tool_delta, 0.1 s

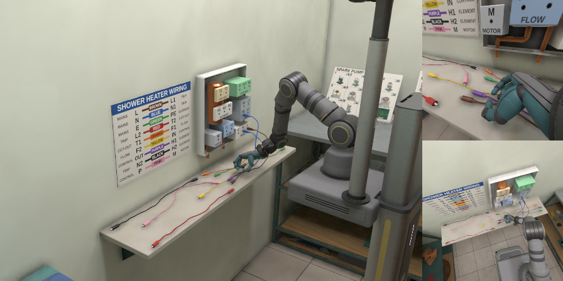R 131 802 1674, -39 73 -57, -82 0 57, 7, tips 15 25 91, 15 54 92, 5 36 62. Base. Camera 835, 0 37 93, 100 -1 0

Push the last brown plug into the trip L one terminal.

R501501510502500497504t500497500i500503500m500500500
